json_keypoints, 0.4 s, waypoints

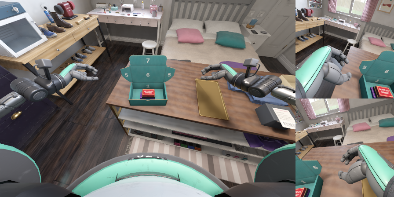R 496 -294 1028, 37 69 -62, 91 -38 13, 26, tips 15 26 124, 24 67 126, 6 67 126, -10 40 66, -21 39 60. L 468 258 1051, 39 -69 -61, -91 -38 -16, 26, tips 15 -26 125, 24 -67 125, 6 -67 125, -10 -40 66, -21 -39 60. Base. Head 0 52. Camera 95 0 1374, 58 0 -81, 0 -100 0
{"right": {"points": [450.7, -376.6, 1102.7, 474.9, -285.6, 1024.9, 516.5, -303.0, 1030.8], "thumb": [15.2, 26.4, 124.2], "index": [24.2, 66.7, 125.6], "middle": [6.1, 67.2, 125.6], "ring": [-9.8, 39.8, 65.8], "little": [-21.0, 39.1, 59.8]}, "left": {"points": [421.3, 341.3, 1124.4, 447.0, 249.7, 1047.6, 489.4, 267.2, 1055.0], "thumb": [14.8, -25.8, 124.6], "index": [24.0, -67.3, 125.4], "middle": [5.9, -67.2, 125.4], "ring": [-9.6, -39.8, 66.4], "little": [-21.4, -38.9, 59.7]}, "base": [0.0, 0.0, 0.000], "head": [-0.001, 0.900]}

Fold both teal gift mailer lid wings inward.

{"right": {"points": [425.6, -342.0, 1124.6, 451.2, -250.3, 1048.0, 492.9, -267.5, 1055.0], "thumb": [15.2, 26.2, 124.2], "index": [24.1, 66.7, 125.6], "middle": [5.4, 66.5, 125.6], "ring": [-9.8, 39.8, 65.3], "little": [-21.2, 39.2, 59.5]}, "left": {"points": [421.5, 341.5, 1124.3, 447.2, 249.9, 1047.5, 489.6, 267.5, 1054.8], "thumb": [14.8, -26.2, 124.5], "index": [24.0, -67.2, 125.4], "middle": [5.9, -67.3, 125.4], "ring": [-9.6, -40.3, 65.9], "little": [-21.1, -39.3, 59.0]}}
